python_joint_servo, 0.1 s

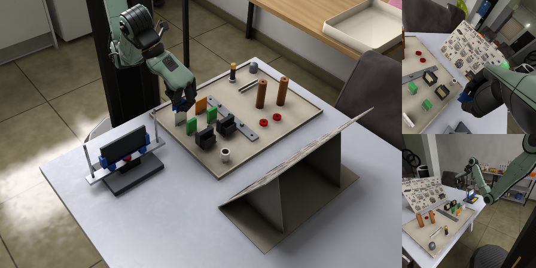R joints -19 21 122 20 -110 -20, 534 240 977, -1 -1 -100, 62 78 -1, 15, tips 20 39 149, 31 74 150, 9 73 150, -14 51 67. Torso joints 609. Base. Camera 1455 265 1778, -70 3 -71, 4 100 1
arm.servo_j([-0.328, 0.365, 2.135, 0.345, -1.925, -0.352])
arm.gripper.move(0.015)
arm.move_thumb(0.020, 0.039, 0.149)
arm.move_index(0.031, 0.074, 0.150)
arm.move_middle(0.009, 0.073, 0.150)
arm.move_ring(-0.014, 0.051, 0.067)
torso.move(0.609)
base.move(0.000, 0.000, 0.000)

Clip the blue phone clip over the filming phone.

arm.servo_j([-0.219, 0.389, 2.134, 0.370, -1.963, -0.377])
arm.gripper.move(0.001)
arm.move_thumb(0.021, 0.052, 0.145)
arm.move_index(0.030, 0.068, 0.148)
arm.move_middle(0.008, 0.067, 0.147)
arm.move_ring(-0.014, 0.051, 0.068)
